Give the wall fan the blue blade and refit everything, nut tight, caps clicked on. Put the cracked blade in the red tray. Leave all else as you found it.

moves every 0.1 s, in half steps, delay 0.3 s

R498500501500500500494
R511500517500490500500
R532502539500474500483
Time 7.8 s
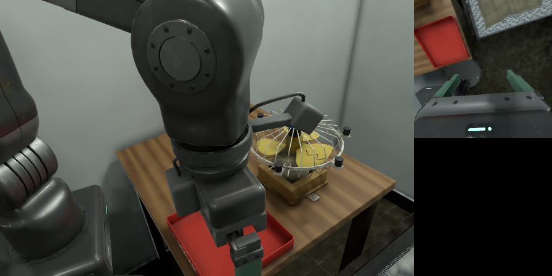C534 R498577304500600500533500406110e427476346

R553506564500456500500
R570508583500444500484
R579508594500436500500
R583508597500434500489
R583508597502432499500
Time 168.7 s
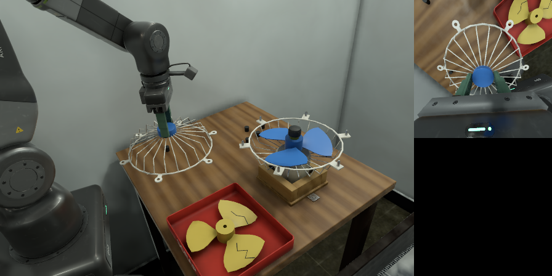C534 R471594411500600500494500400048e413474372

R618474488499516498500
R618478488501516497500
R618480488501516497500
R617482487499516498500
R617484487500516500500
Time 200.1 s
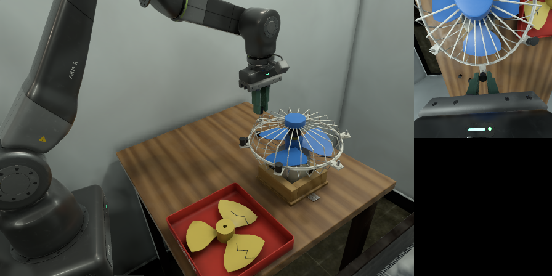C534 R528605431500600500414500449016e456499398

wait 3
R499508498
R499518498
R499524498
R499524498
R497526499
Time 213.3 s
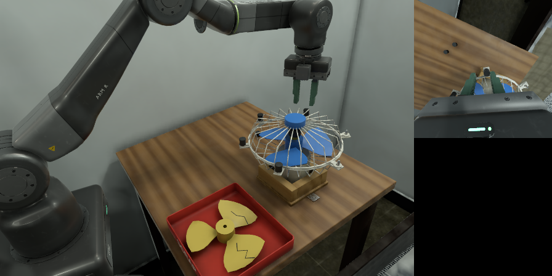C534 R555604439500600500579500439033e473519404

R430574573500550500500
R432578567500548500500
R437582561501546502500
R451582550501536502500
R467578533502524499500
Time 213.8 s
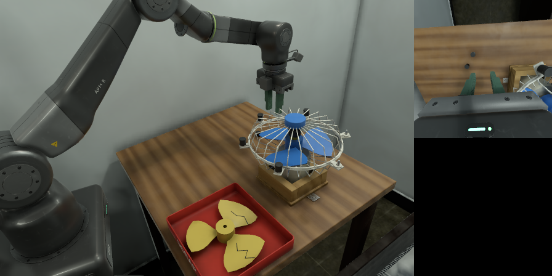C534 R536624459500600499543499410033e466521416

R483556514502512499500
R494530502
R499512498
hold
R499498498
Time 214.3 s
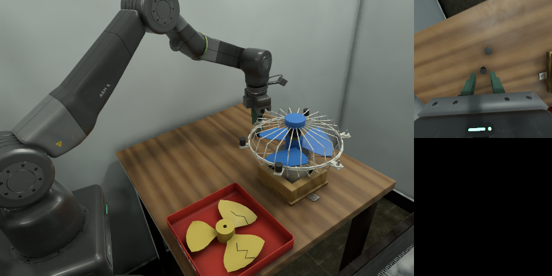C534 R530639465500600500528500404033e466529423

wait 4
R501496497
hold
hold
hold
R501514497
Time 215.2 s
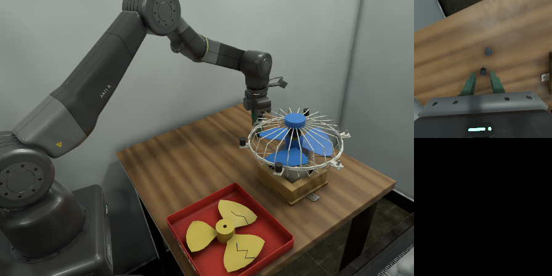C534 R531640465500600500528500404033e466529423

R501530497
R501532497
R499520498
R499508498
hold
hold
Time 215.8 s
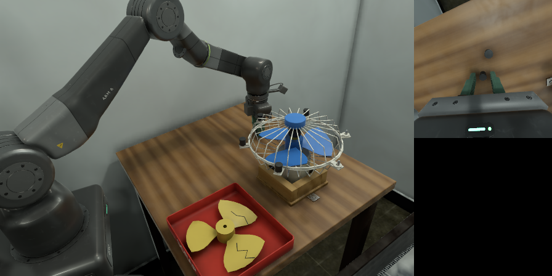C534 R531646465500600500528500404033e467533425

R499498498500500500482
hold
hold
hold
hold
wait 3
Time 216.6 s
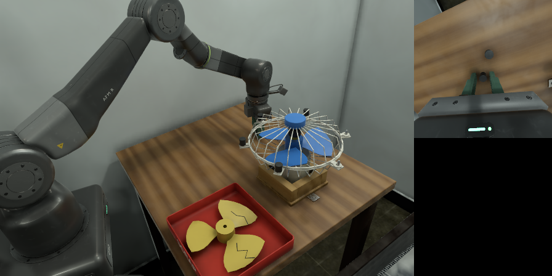C534 R531646465500600500528500404017e467533425

R499468498
R500436496
R504406491500502500500
R511392484
R521384473500504500500
R529390460500506500500
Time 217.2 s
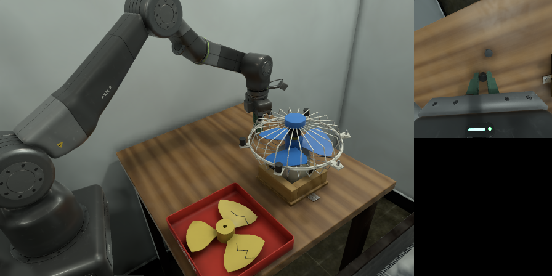C534 R531637465500600500528500404017e465526422

R540402444500506500500
R550414433500508500500
R559428422500510500500
R566444413500510500500
R568460406500510500500
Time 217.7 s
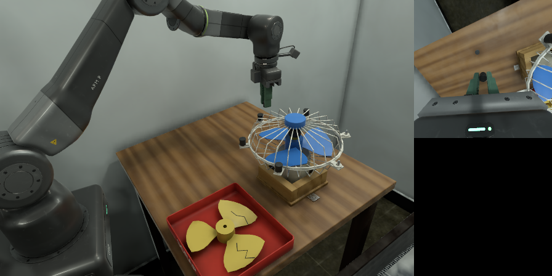C534 R539609454500600500523500403017e465514411

R570470405500512500500
R572478404500512500500
R572482404500512500500
R572490404499512498500
R571502407499512498500
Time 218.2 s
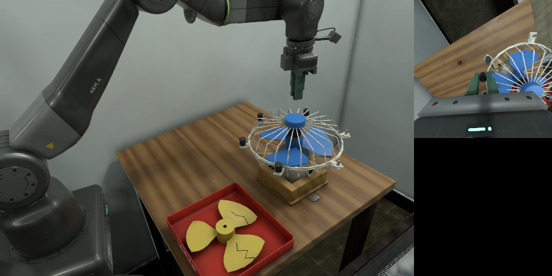C534 R558596430500600500513500401017e474516398

R561524421500510500500
R544544439500506500492
R522546467499504498492
R505536490499502498492
R497520499
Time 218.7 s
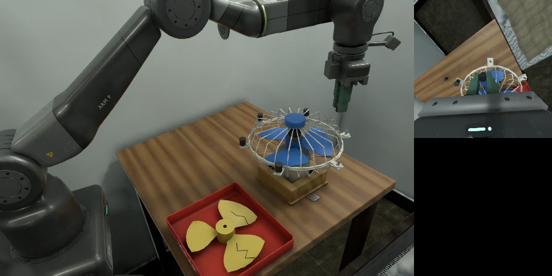C534 R576599406500600501503501400017e487527389

hold
R498498501
hold
hold
hold
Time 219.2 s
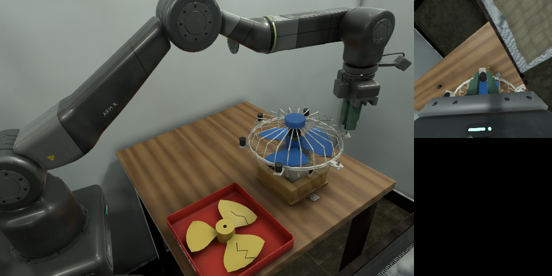C534 R578605404500600500502500400016e488529389

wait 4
R496506500
R496516500
R498524501
R497526499
R497528499
R497530499
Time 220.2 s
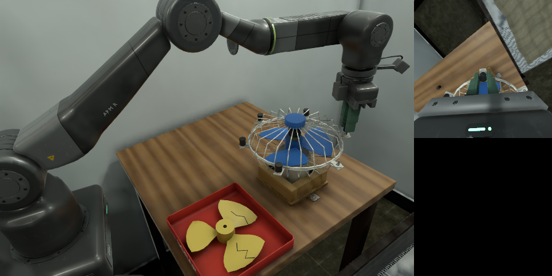C534 R578609404500600500502500400016e488530389

R497530499
hold
hold
R496512500
R496496500
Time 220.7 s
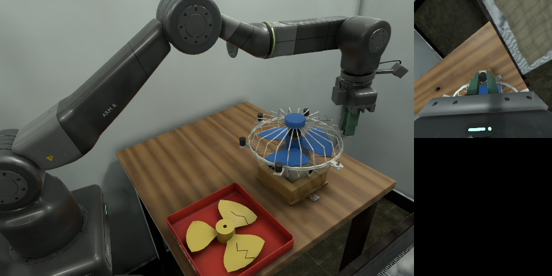C534 R578610404501600500502500400016e489531389

R496492500
hold
hold
R497492499500500500517
hold
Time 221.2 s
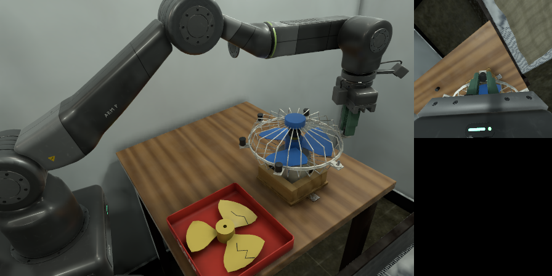C534 R578610404500600500502500400016e488530389

hold
hold
hold
hold
hold
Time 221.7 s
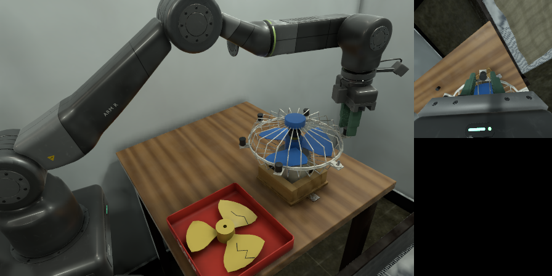C534 R578609404500600500502500400033e488530389

hold
R497468499
R495438503500494500500
R483424525500468500500
R470434550500438500500
R459464569500416500500
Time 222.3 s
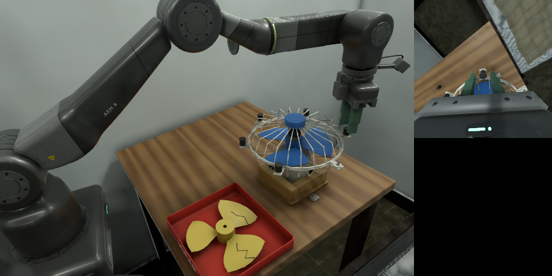C534 R578603404500600500503500400033e487528389

R454494577500404500500
R453518580500400500500
R452528581500400500500
R451536579500400500500
R452540578500398500500
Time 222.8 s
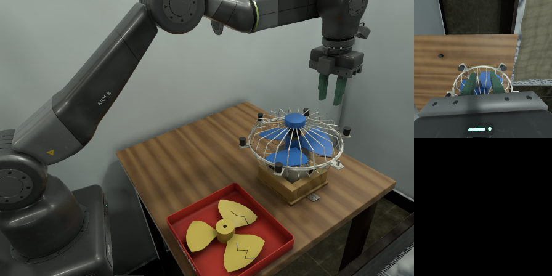C534 R568596422500600500573500431033e480522397

R453544580500398500500
R453548580500400500500
R452556578500400500500
R452566578500400500500
R455580574501404502500
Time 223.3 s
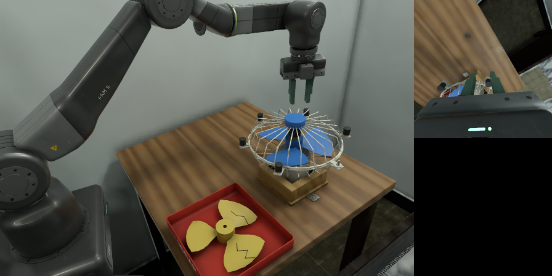C534 R554609447500600500596500529033e474523408

R461590565501416502500
R474592545502440499500
R485586524502466499500
R491562508502486499500
R498536501
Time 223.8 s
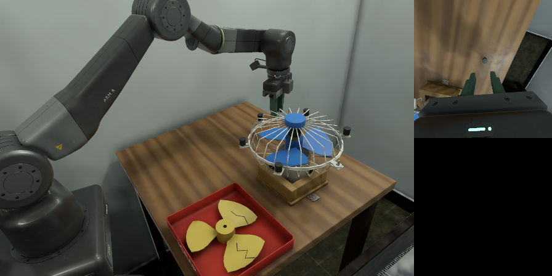C534 R545630463500600499554501584033e472534421

R499514498
hold
hold
hold
hold
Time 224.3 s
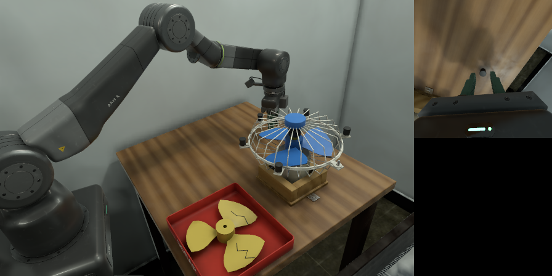C534 R544640465500600500548500588033e473539423

R500496496
hold
R501498497
hold
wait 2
R498514497
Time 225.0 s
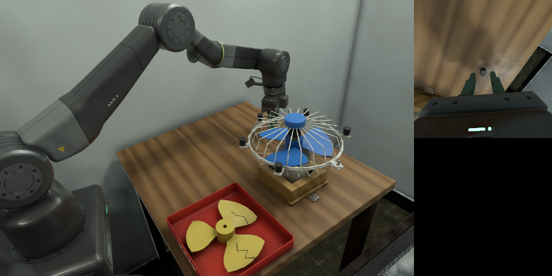C534 R544640465500600500549500587033e473539423

R499530498
R499530498
R499520498
hold
hold
R499498498500500500482
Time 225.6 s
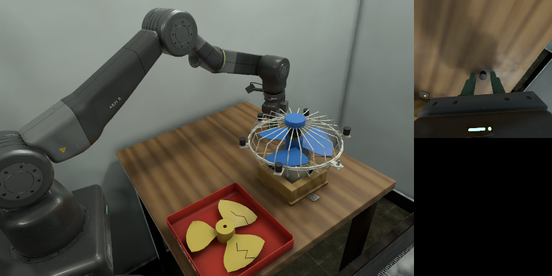C534 R544646465500600500549500587033e474542424

hold
hold
hold
hold
hold
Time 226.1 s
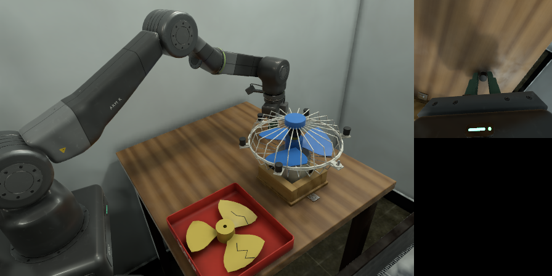C534 R544646465500600500549500587017e474542424

R501468497
R500434496
R500400488
R502386477500502500500
R507380462500506500500
R511386446501510502500
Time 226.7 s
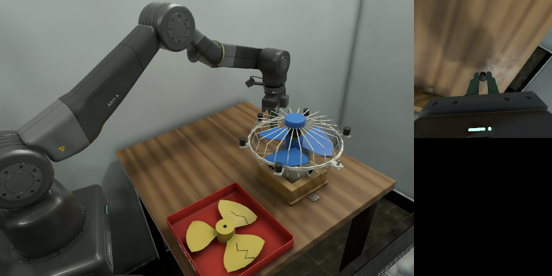C534 R544634464500600500549500587017e472535421

R513398428501512502500
R517412411498514501500
R519428400498516501500
R520442390500518500500
R523456383500520500500
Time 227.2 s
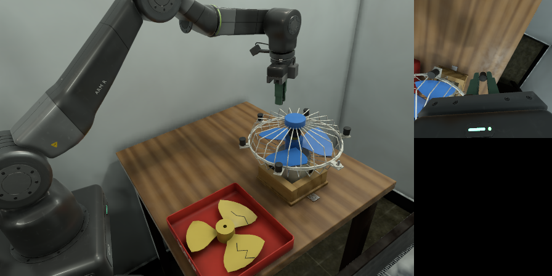C534 R548603445500600500558500582017e468517409

R523464381500520500500
R524470378500520500500
R522470379500520500500
R522474379497520499500
R524484378497520499500
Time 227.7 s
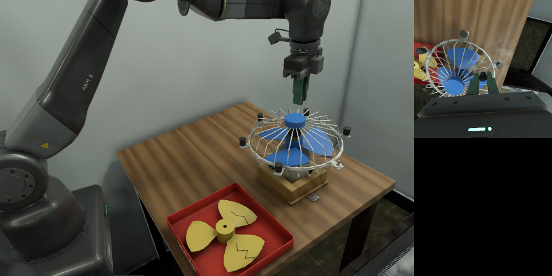C534 R555593413500600501572500569017e469506391

R524498378500520500500
R523516383500520500500
R516546409500516500500
R509568440500510500492
R504562469497504499492
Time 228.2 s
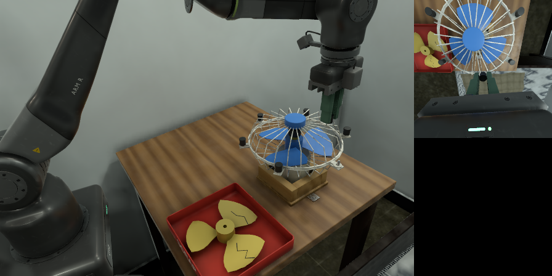C534 R561593380500600501584500555017e473504376

R501544490497502499492
R497522502
R497506502
hold
hold
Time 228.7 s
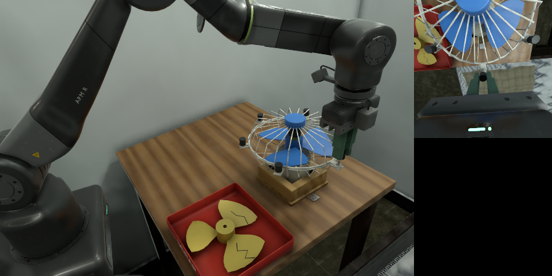C534 R562605375500600500586500552016e478509373

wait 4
R497500502
hold
hold
hold
R498506501
R498516501
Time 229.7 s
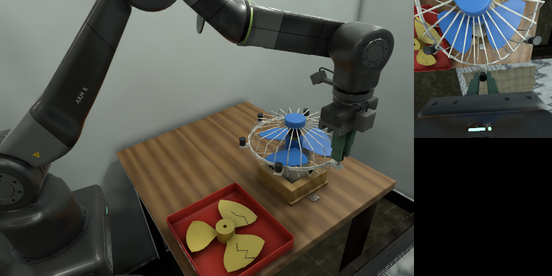C534 R562605375500600500586500552016e477509373

R498522501
R497524499
R497526499
R497528499
R497530499
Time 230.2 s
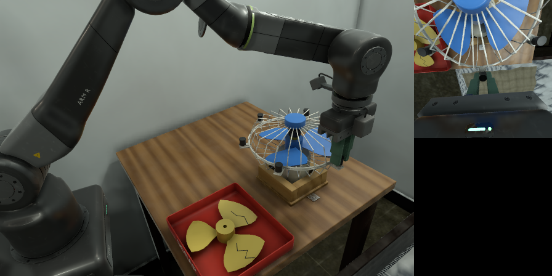C534 R562610375500600500586500552016e479510374

hold
hold
R497528499501500502500
hold
R497522499
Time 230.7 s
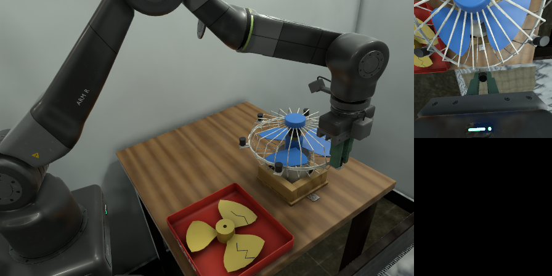C534 R562610375501600500586500552016e479511374

R497508499
R497494499
R497492499
hold
hold
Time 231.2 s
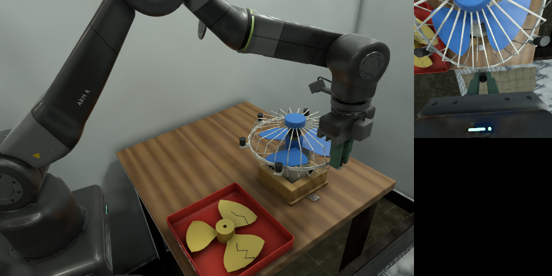C534 R562611375500600500586500552016e479510374

R497492499500500500517
hold
hold
hold
hold
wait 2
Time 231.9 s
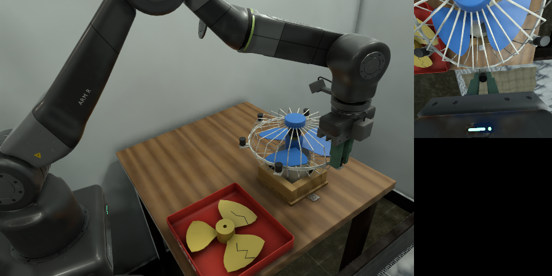C534 R562610375500600500586500552030e478510374

R498500501
hold
hold
R497472499
R497444499500500500504
R491414494
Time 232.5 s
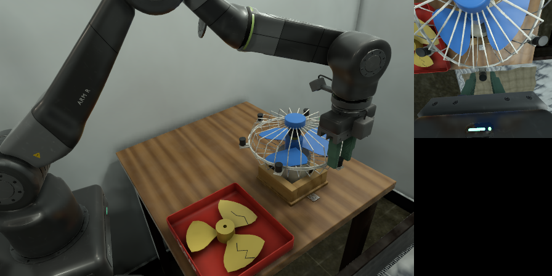C534 R562610375500600500586500552033e479510374

R484402486500500500519
R467402467
R451416449500500500538
R436440434
R431464430500500500509
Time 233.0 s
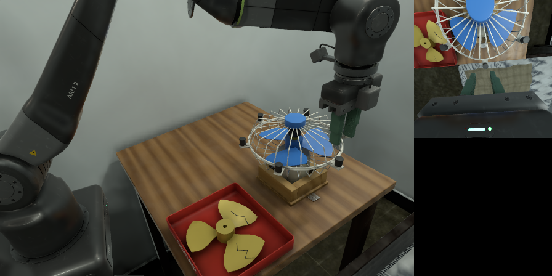C534 R558588372500600500586500552051e470500370

R445482443
R461490461
R480496480
hold
hold
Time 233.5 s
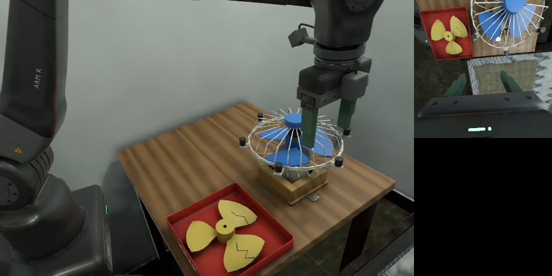C534 R544579356500600501586499552080e456489362

hold
hold
hold
hold
hold
